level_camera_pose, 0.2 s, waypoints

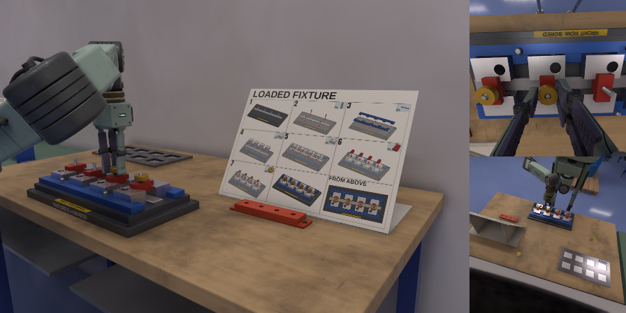R -281 204 837, 0 100 0, -77 0 64, 28. Base. Camera 1164, 0 22 98, 100 2 0
R430551459500600500423500564028 B500500500

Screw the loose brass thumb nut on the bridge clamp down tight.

R430551459500600500462500592000
